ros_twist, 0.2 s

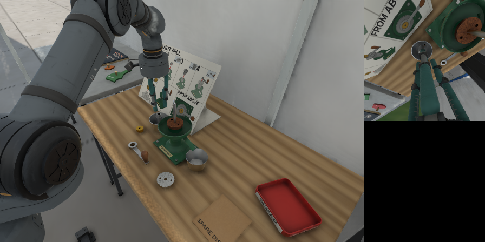R 596 229 130, 1 1 -100, -2 -100 -1, 36. Base. Camera 252 -338 573, 49 60 -63, 77 -64 -1

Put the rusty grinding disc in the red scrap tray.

twist: {linear: {x: -0.016, y: -0.143, z: 0.241}, angular: {x: -0.01, y: 0.01, z: 0.00}}
gripper: {position: 0.073}
cmd_vel: {linear: {x: 0.000, y: 0.000}, angular: {z: 0.00}}
